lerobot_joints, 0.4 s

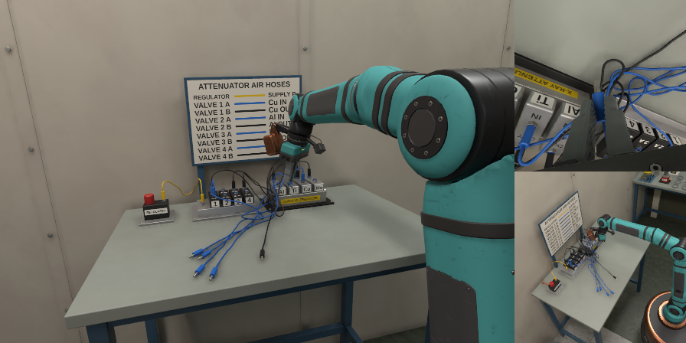R joints 7 6 88 11 75 -47, 762 -41 135, 22 16 -96, -63 78 -1, 11. Camera -80 308 380, 93 -27 -24, -29 -96 -4
{"j1.pos": 6.6, "j2.pos": 5.7, "j3.pos": 88.3, "j4.pos": 10.9, "j5.pos": 74.6, "j6.pos": -47.4, "grip.pos": 10}

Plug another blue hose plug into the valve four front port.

{"j1.pos": -1.2, "j2.pos": -2.2, "j3.pos": 103.3, "j4.pos": 11.2, "j5.pos": 35.8, "j6.pos": -16.6, "grip.pos": 0}
